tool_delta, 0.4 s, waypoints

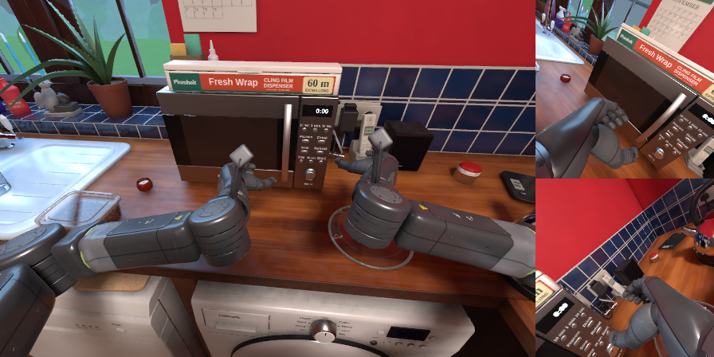R 199 275 438, -27 28 92, 96 0 28, 64, tips 15 7 125, 21 86 125, 4 86 125, -12 87 122, -28 89 109. L -17 301 412, 62 38 69, 74 2 -67, 48, tips 15 -15 124, 21 -78 125, 4 -78 125, -12 -79 122, -28 -81 109. Base. Head 0 34. Camera 1392, 0 60 80, 100 0 0

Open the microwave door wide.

R500500499500501500499t500500500i500500500m500500500r500500500l500500500 L506511507502504497500t500500500i500500500m500501500r500499500l500500500 B500500500 E499500
